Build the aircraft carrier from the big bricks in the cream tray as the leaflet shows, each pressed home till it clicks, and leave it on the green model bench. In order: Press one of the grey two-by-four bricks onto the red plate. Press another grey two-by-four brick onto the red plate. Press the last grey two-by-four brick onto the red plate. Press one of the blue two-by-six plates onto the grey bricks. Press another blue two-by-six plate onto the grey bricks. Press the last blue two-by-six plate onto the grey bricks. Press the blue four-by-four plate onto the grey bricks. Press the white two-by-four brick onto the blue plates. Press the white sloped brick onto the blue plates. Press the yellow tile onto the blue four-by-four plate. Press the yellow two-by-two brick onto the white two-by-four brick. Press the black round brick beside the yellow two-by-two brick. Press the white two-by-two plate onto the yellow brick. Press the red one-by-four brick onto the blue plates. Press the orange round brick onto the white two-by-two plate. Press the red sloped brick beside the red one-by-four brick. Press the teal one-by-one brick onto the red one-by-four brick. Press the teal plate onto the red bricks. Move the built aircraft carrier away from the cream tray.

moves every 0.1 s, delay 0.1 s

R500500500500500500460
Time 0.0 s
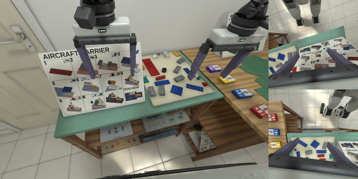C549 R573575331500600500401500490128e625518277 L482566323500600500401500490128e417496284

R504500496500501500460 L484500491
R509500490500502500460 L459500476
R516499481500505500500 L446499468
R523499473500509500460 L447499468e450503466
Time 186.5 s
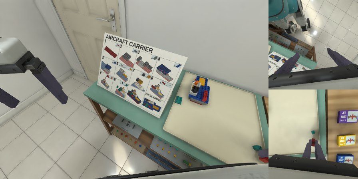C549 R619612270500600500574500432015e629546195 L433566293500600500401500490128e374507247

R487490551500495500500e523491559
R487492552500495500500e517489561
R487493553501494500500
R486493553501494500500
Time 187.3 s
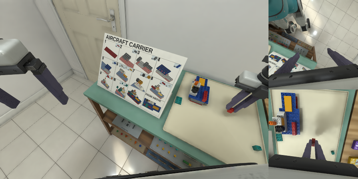C549 R607604315500600499583499445015e639535247 L433566293500600500401500490128e374507247

R487495552502495500500
R487499551501495500500
R490506543501496500500
R493514531
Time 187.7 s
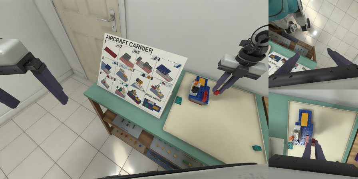C549 R601602338500600499588500452015e631530270 L433566293500600500401500490128e374507247

R496518519
R499518507e496502506
R501513501e499499501
Re501499498
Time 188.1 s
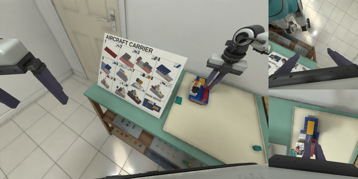C549 R599609347500600499588500453015e626530278 L433566293500600500401500490128e374507246

hold
hold
hold
hold
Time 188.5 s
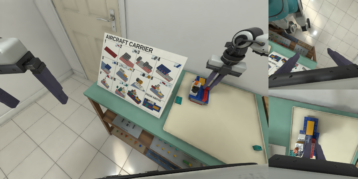C549 R599610347500600500588500453015e626530278 L433566293500600500401500490128e374507247

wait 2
R499501498
R499502497
R499502498
R500502499
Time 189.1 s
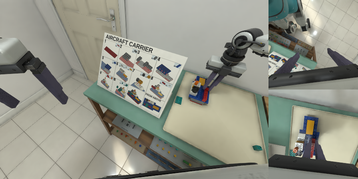C549 R599611346500600500588500453015e626530278 L433566293500600500401500490128e374507247

R500503500
R500503500
R500505500
R500507500
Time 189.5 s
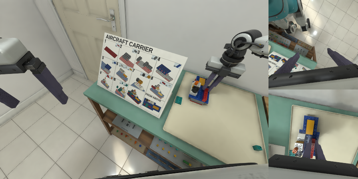C549 R599612346500600500588500453015e626530278 L433566293500600500401500490128e374507247

R500508500
R500508500
hold
hold
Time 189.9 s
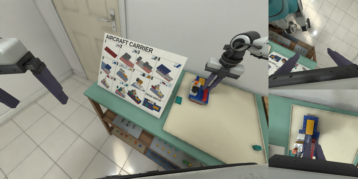C549 R599613347500600500588500453015e626531278 L433566293500600500401500490128e374507247

R500505500
R500502500
R500501500
hold
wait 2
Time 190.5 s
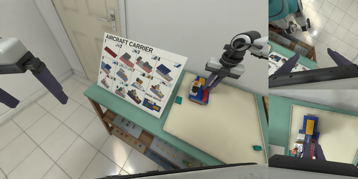C549 R599613346500600500588500453015e626531278 L433566293500600500401500490128e374507247

hold
R500501500500500500514
hold
hold
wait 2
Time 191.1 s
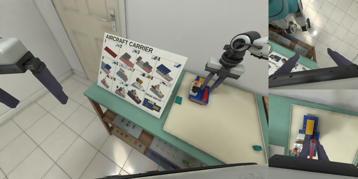C549 R599613346500600500588500453029e626531278 L433566293500600500401500490128e374507246

hold
R500495500
R500486500
R503480492500502500500
R508479477500507500500
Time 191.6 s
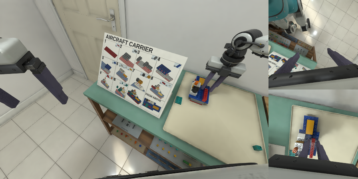C549 R599610346500600500588500453029e626530277 L433566293500600500401500490128e374507246

R514484464500515500500
R518494455500524500500
R519502451499529500500
R519505450499530500500
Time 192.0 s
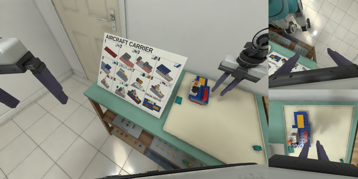C549 R604604332500600501576500435029e634531263 L433566293500600500401500490128e374507247

R518506450499531500500
R518507450499531501500
R519507450499530500500e502517445
R519506450499530500500e497520446
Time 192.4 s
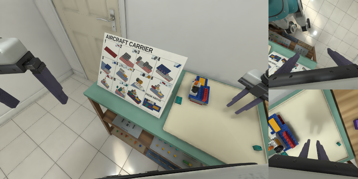C549 R613606310500600501538501407029e640537239 L433566293500600500401500490128e374507247

R518507451499529500500e493516445
R518507453499528500500e489512448
R516507458499523500500e486511455
R513508466499516500500
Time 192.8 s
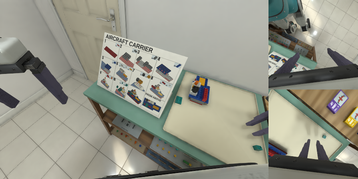C549 R621609288500600501493501400029e637544214 L433566293500600500401500490128e374507247

R509510476499509500500
R505511486
R502508494
R501504498
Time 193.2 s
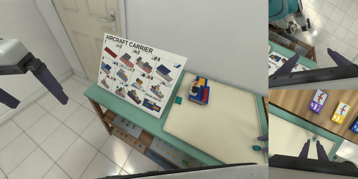C549 R626613277500600500477500403029e632547202 L433566293500600500401500490128e374507247

hold
hold
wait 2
R500503500500501500500
R500508499500502500500
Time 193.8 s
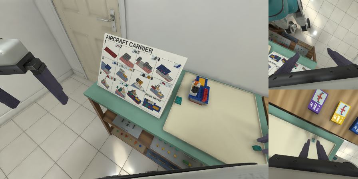C549 R626614277500600500478500403029e632546202 L433566293500600500401500490128e374507247

R500511499
R500512500
R501511500e500503501
R501509500
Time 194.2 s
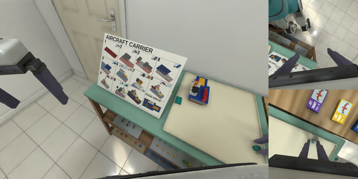C549 R626619276500600500476500403029e632546202 L433566293500600500401500490128e374507247

R500505500
hold
hold
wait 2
R500500500500501500472
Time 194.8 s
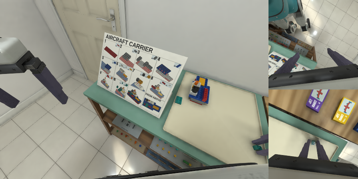C549 R626621276500600500476500403029e632546202 L433566293500600500401500490128e374507247

hold
R500500500500500500500
hold
hold
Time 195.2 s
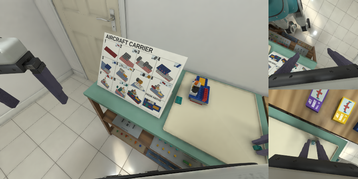C549 R626621276500600500475500403019e632546202 L433566293500600500401500490128e374507247

hold
R499496501
R498487502
R493481511500501500500
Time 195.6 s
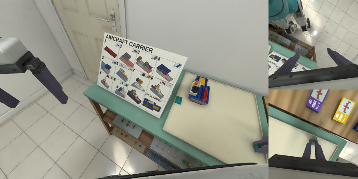C549 R626620276500600500475500403015e632546202 L433566293500600500401500490128e374507247

R485479524500502500500e511499527
R478481535500504500500e515496541
R474485542500505500500e516489550
R471488544500506501500e513485555
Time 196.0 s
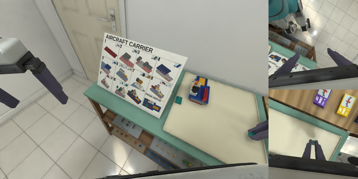C549 R618611288501600500471500404015e636545213 L433566293500600500401500490128e374507247

R471489545500507501500e508484556
R471490545501506500500
R471489545501506500500
R471490543500506500500
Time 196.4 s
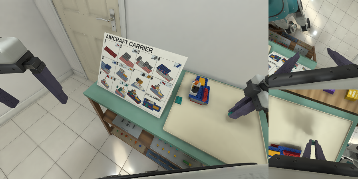C549 R605606308501600499462500407015e640538238 L433566293500600500401500490128e374507247

R472491543501506501500
R475494539501505501500
R480499532501503500500e487487534
R486504522
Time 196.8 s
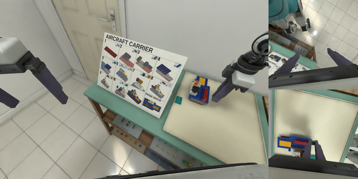C549 R593603326500600499454499411015e635531261 L433566293500600500401500490128e374507247

R493509512501501500500
R498510503
R500505501
hold
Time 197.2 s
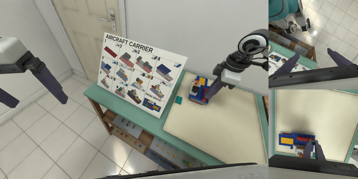C549 R590606330500600500453500412015e631528268 L433566293500600500401500490128e374507246

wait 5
R500501500
R501502499
R501502499
R500502500
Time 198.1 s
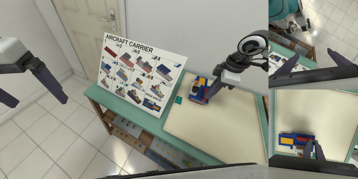C549 R591606330500600500453500412015e632529268 L433566293500600500401500490128e374507246

R500502500
R500503500
R500505500
R500507500
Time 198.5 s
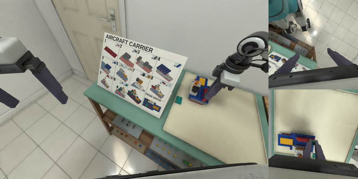C549 R591607330500600500453500412015e632529268 L433566293500600500401500490128e374507247

R500507500
R500507500
hold
hold
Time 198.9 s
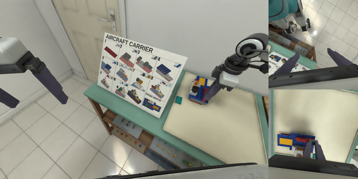C549 R591608330500600500453500412015e632529269 L433566293500600500401500490128e374507247

R500505500
R500502500
hold
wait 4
R500500500
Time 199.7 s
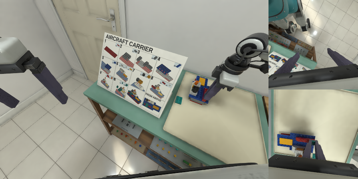C549 R591608330500600500453500412015e632529268 L433566293500600500401500490128e374507247

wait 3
R500500500500500500540
R500500500500500500540
R500500500500500500540
R500500500500500500540
R500500500500500500525
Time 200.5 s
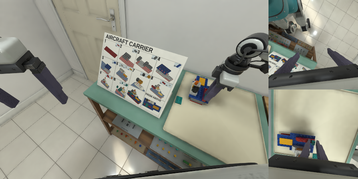C549 R591608330500600500453500412036e632529268 L433566293500600500401500490128e374507247

hold
hold
hold
R500497500
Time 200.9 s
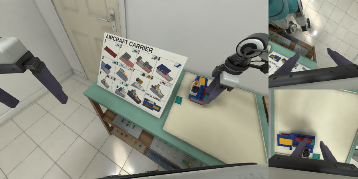C549 R591608330500600500453500412061e632529268 L433566293500600500401500490128e374507247

R500489500
R496479501
R487470503500499501500
R474472505500498502500
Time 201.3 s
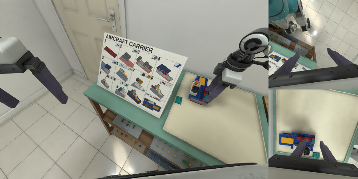C549 R590603330500600500453500412061e632528268 L433566293500600500401500490128e374507247

R460489508501497502500
R452507509502496503500
R453520508501496503500e483498526
R462527507501497503500e484502523
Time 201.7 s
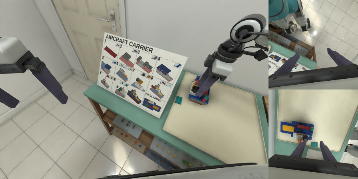C549 R574598333497600502457500410061e627526276 L433566293500600500401500490128e374507247

R477530504e490505514
R490529502501499502500
R497523501
R500515500
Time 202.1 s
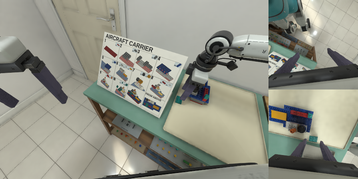C549 R563609335494600502460500408061e621527284 L433565293500600500401500490128e374507246

hold
hold
R500500500
hold
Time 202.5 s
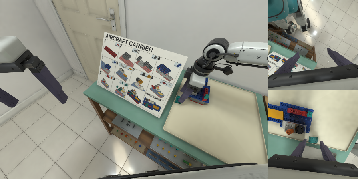C549 R562613335493600503460500408061e621528284 L433565293500600500401500490128e374507246

hold
R501504500
R501509500
R501514500
R501516500
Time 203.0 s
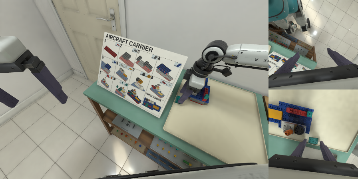C549 R563616335493600503460500408061e621529284 L433565293500600500401500490128e374507246

R500514499
R500510500
R500505500
hold
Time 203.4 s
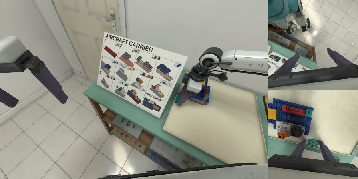C549 R563621335493600503460500408061e621531285 L433565293500600500401500490128e374507246

R500500500
hold
hold
R500500500500500500475
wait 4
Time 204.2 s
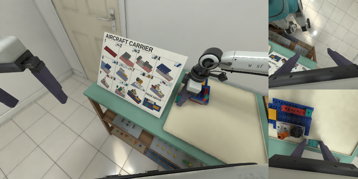C549 R563621335493600503460500408055e621531285 L433565293500600500401500490128e374507246

hold
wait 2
R500495500
R500487500
R501478499500496500500
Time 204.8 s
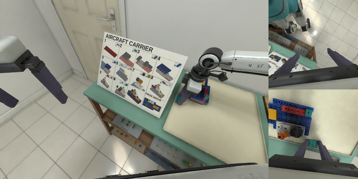C549 R563621335493600503460500408047e621531285 L433565293500600500401500490128e374507246

R504470497500490499500
R508468495500483500500
R512471492499475500500
R517477491499470500500
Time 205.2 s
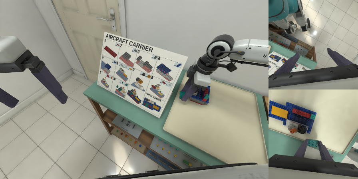C549 R565609334493600502475501403047e623528281 L433565293500600500401500490128e374507246

R520480493500469500500e509494486
R523482497500469499500
R525484502500469499500
R526486507500469500500
